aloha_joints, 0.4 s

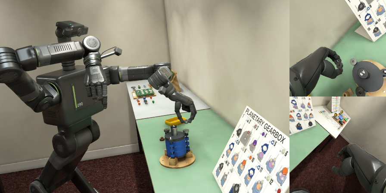R joints 143 45 -112 116 -88 102 -74, 415 -240 353, 0 0 -100, 70 -71 0, 21, tips 15 22 124, 15 72 126, 6 44 74, -10 40 66, -22 39 59. L joints 90 31 -86 100 51 -96 92, 545 139 166, 0 1 -100, -89 -45 -1, 19, tips 15 -29 124, 24 -63 125, 6 -63 125, -10 -43 56, -22 -42 51. Torso joints 294. Base. Camera 1139 -1040 628, -55 80 -24, 84 53 -12
[1.575, 0.549, -1.500, 1.741, 0.894, -1.671, 1.600, 0.19, 0.015, -0.029, 0.124, 0.024, -0.063, 0.125, 0.006, -0.063, 0.125, -0.010, -0.043, 0.056, -0.022, -0.042, 0.051, 2.490, 0.784, -1.954, 2.027, -1.538, 1.774, -1.291, 0.22, 0.015, 0.022, 0.124, 0.015, 0.072, 0.126, 0.006, 0.044, 0.074, -0.010, 0.040, 0.066, -0.022, 0.039, 0.059, 0.294, 0.000, 0.000, 0.000]

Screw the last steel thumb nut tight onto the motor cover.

[1.634, 0.269, -1.477, 1.606, 0.948, -1.811, 1.713, 0.04, 0.016, -0.041, 0.121, 0.023, -0.056, 0.124, 0.006, -0.058, 0.123, -0.010, -0.043, 0.056, -0.021, -0.041, 0.052, 2.490, 0.785, -1.954, 2.028, -1.538, 1.773, -1.291, 0.22, 0.015, 0.021, 0.124, 0.015, 0.071, 0.126, 0.006, 0.044, 0.074, -0.010, 0.040, 0.066, -0.021, 0.039, 0.059, 0.293, 0.000, 0.000, 0.000]
